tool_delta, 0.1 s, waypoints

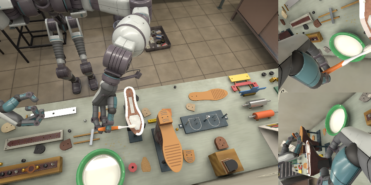R -370 610 298, 87 1 50, 40 59 -70, 16, tips 24 33 133, 26 84 136, 9 54 93. L -102 598 201, 10 31 -94, 71 -69 -15, 3, tips 21 -45 154, 31 -68 154, 6 -69 156. Base. Camera 909, 3 86 51, 100 -3 0

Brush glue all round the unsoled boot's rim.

R500499500500500500501t500499500i500500500m500500499 L501505522498499502497t502473489i499513494m500509496 B500500500
